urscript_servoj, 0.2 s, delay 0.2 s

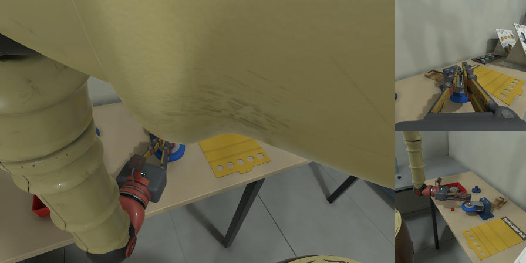R joints -47 31 50 99 -103 86 0, 534 146 125, 86 -50 -7, -50 -86 0, 11. Torso joints 260. Base. Camera 131 202 562, 66 -23 -72, -26 -96 6
servoj([-0.8229, 0.5384, 0.8644, 1.7349, -1.7896, 1.5021, 0.0036])
rq_move(233)
set_torso([0.260])
set_base([0.000, 0.000, 0.0000])

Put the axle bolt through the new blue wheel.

servoj([-0.8245, 0.5739, 0.8742, 1.7072, -1.7904, 1.5057, 0.0210])
rq_move(255)
set_base([0.000, 0.000, 0.0001])
